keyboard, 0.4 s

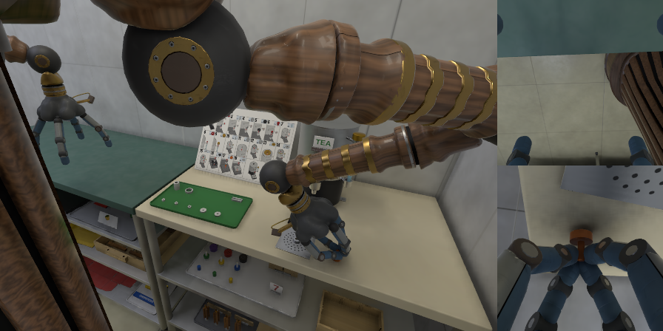R 260 508 486, 66 74 -9, 62 -47 63, 3, tips 0 -15 178, 17 1 178, 2 8 178, -9 -2 178. L -612 359 804, 0 100 1, 94 0 34, 195, tips 0 110 179, 110 0 179, 0 -110 179, -110 0 179. Base. Camera 548, 1 46 89, 100 -2 0

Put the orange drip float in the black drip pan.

R> d5 r24 w17 k4 q3 j3 x3 index 0 -1 0
